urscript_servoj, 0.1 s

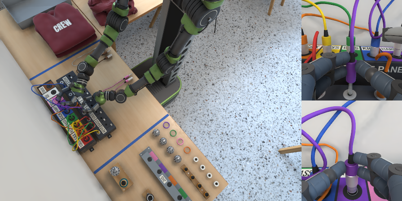R joints -16 20 53 105 -26 -18, 765 -19 894, 99 1 -14, 2 -100 7, 10, tips 0 -15 144, 12 10 146, -12 13 146. L joints -10 8 57 122 -36 -42, 688 84 859, 100 0 -1, 0 -100 -6, 6, tips 0 12 145, 12 -10 146, -12 -12 147. Torso joints 664. Base. Camera 693 557 2020, -29 -22 -93, -77 63 9
servoj([-0.2744, 0.3493, 0.9308, 1.8293, -0.4479, -0.3166]) # right
rq_move(236) # right
set_thumb([0.000, -0.015, 0.144]) # right
set_index([0.012, 0.010, 0.146]) # right
set_middle([-0.012, 0.013, 0.146]) # right
servoj([-0.1731, 0.1467, 1.0002, 2.1375, -0.6323, -0.7333]) # left
rq_move(242) # left
set_thumb([0.000, 0.012, 0.145]) # left
set_index([0.012, -0.010, 0.146]) # left
set_middle([-0.012, -0.012, 0.147]) # left
set_torso([0.664])
set_base([0.000, 0.000, 0.0000])

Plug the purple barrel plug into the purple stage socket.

servoj([-0.2722, 0.3623, 0.8883, 1.8789, -0.4629, -0.3760]) # right
rq_move(255) # right
set_thumb([0.000, 0.002, 0.136]) # right
set_index([0.012, -0.004, 0.140]) # right
set_middle([-0.012, -0.002, 0.140]) # right
servoj([-0.1727, 0.1631, 0.9557, 2.1671, -0.6464, -0.7716]) # left
rq_move(255) # left
set_thumb([0.000, -0.006, 0.136]) # left
set_index([0.012, 0.005, 0.138]) # left
set_middle([-0.012, 0.006, 0.138]) # left
set_base([0.000, 0.000, -0.0001])
